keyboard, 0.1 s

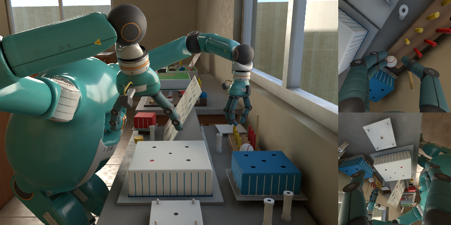R -56 200 659, 8 91 41, -98 0 20, 126, tips 0 -75 146, 12 74 147, -12 74 147. L 243 314 1055, -4 100 -3, 82 5 57, 31, tips 0 24 146, 12 -23 147, -12 -24 146. Base. Camera 474, 0 26 97, 100 2 0

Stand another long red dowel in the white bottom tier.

L> d13 f5 w19 i1
